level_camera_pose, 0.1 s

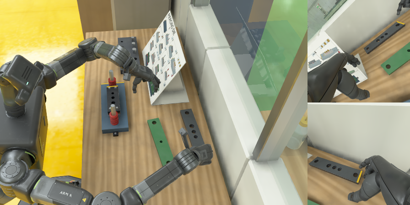R 190 1084 724, -16 81 57, 97 1 26, 53, tips 15 0 125, 15 93 126, 6 44 74, -10 40 66, -21 39 60. L -24 1011 995, -1 100 0, -99 -1 -17, 78, tips 15 0 124, 24 -93 125, 7 -94 126, -10 -40 66, -22 -39 60. Base. Camera 1163, 1 74 67, 100 -1 0
R547771431484581557597501526053t500500500i500500500m500500500r500500500l500500500 L494753499499600500401499483078t500500500i500500500m500500500r500500500l500500500 B500500500

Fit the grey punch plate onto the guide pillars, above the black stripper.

R556777436486576563598500521053i499500500m500500499l501500500 L508758491500600500402500482078
